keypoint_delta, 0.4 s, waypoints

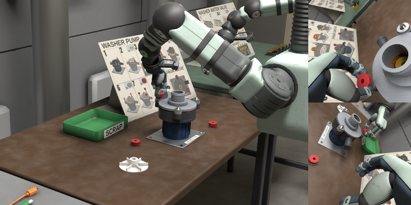R 233 468 1800, 1 100 -1, -87 0 -50, 53, tips 13 6 105, 20 72 106, 6 72 105, -9 34 55. L 35 507 1624, 0 100 -1, -25 -1 -97, 21, tips 12 -22 104, 20 -55 105, 5 -57 105, -8 -34 51. Base. Camera 643, 1 32 95, 100 -3 0

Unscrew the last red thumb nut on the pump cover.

R500500500505500502497500498t500499500i500500500m500500500r500500500 L500500499529499521473499481t504482494i498510497m500511496r500500498 B500500500
